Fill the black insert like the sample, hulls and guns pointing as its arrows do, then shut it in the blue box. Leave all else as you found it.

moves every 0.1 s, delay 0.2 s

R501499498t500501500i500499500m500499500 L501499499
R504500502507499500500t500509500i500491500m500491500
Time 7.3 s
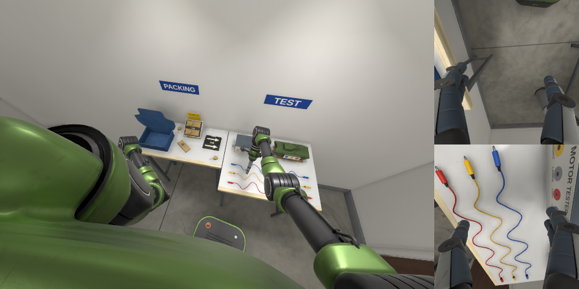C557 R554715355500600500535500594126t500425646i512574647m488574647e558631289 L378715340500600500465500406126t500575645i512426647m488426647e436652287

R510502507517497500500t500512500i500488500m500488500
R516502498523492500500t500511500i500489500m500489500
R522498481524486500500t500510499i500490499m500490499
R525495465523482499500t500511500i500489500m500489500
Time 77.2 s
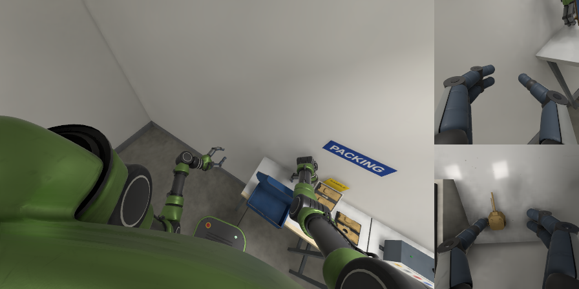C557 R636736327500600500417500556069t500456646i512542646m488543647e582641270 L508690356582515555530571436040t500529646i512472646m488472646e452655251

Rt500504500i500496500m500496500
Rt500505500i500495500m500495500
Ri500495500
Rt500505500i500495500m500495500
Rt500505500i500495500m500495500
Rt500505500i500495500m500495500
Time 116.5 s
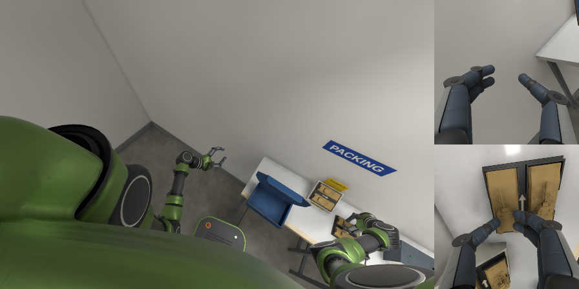C557 R684731268499600501440500420020t500481645i512519646m488518646e593648235 L508690357582515555530571436040t500529646i512472646m488472646e452655252

Rt500504499i500496499
R499500499m500496499
Rt500505499i500495499
hold
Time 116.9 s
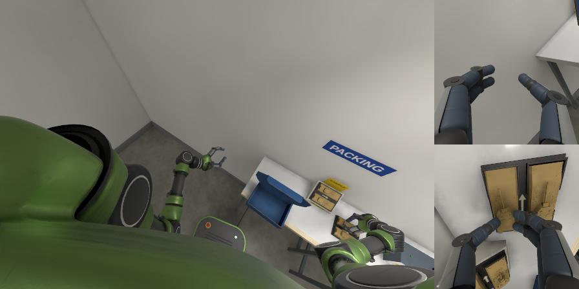C557 R684731268495600504440500420020t500481645i512519646m488517646e596647235 L508690357582515555530571436040t500529646i512472646m488472646e452655252

Rt500503499i500497499m500499499
hold
R499499500498501500500
R499498501495504500500m500499500
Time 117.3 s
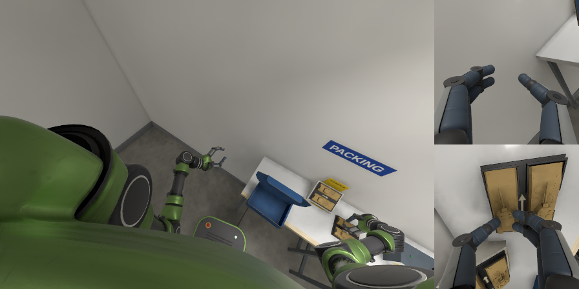C557 R684731267495600504440500420020t500481645i512519646m488516646e596647235 L508690357582515555530571436040t500529646i512472646m488472646e452655252

R499498501494506500500
R499498501495508500500
R499498500498507500500
R499499500501504501500
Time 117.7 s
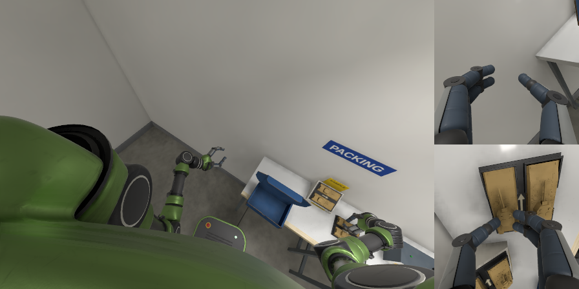C557 R684731268494600499436495423020t500481645i512519646m488517646e596647236 L508690357582515555530571436040t500529646i512472646m488472646e452655252

R500500499502502502500
R500500498502501503500
R500500499502500503500
hold
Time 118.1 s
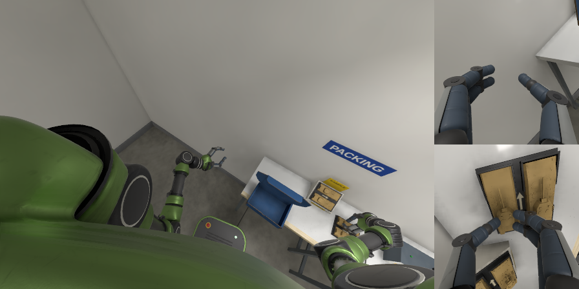C557 R684731268493600499432494427020t500481645i512519646m488517646e596647236 L508690357582515555530571436040t500529646i512472646m488472646e452655252

hold
hold
hold
hold
R498499499t500501500i500498500m500499500
